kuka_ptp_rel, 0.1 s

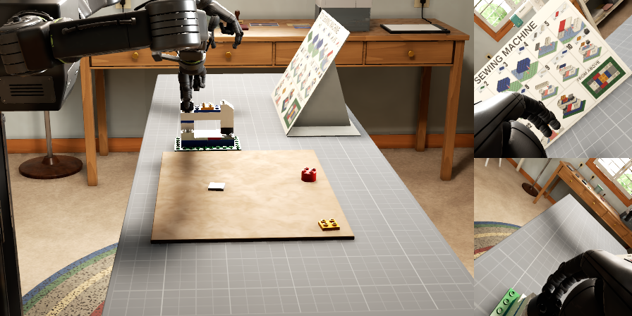R joints 102 23 -105 115 97 -40 -1, 380 75 113, 0 0 -100, 0 100 0, 24, tips 13 19 104, 20 56 105, 6 57 105, -9 36 47, -18 35 42. L joints 121 81 -108 119 77 -69 41, 483 340 202, 0 0 -100, -100 1 0, 44, tips 13 -11 104, 20 -67 105, 5 -67 105, -9 -34 55, -18 -32 50. Torso joints 639. Base. Camera 392 -1668 565, 6 94 -32, 100 -6 0

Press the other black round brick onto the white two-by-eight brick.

R: PTP_REL {A1 -0.04, A2 -0.16, A3 0.00, A4 -0.09, A5 -0.08, A6 0.02, A7 0.11}
R: GRIP(9.4)
L: GRIP(43.8)
